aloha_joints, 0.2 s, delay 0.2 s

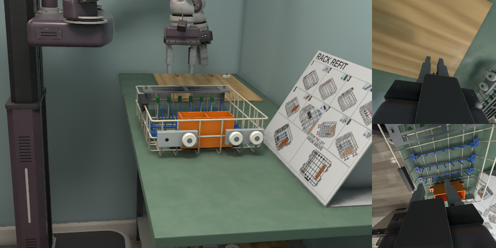R joints 31 -2 57 94 -2 29 -120, 329 -355 192, 0 -2 -100, 100 1 0, 52. L joints -11 55 -6 109 -12 13 31, 502 111 128, 18 2 -98, 14 -99 1, 20. Torso joints 870. Base. Camera 93 -1662 459, 19 93 -31, 98 -18 4
[-0.196, 0.953, -0.106, 1.894, -0.211, 0.233, 0.538, 0.21, 0.540, -0.027, 0.999, 1.646, -0.038, 0.515, -2.090, 0.56, 0.870, 0.000, 0.000, 0.000]

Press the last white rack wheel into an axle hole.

[0.040, 1.083, -0.145, 1.657, -0.116, 0.292, 0.264, 0.21, 0.138, -0.085, 0.984, 1.825, 0.007, 0.421, -1.722, 0.56, 0.875, 0.000, 0.000, 0.000]
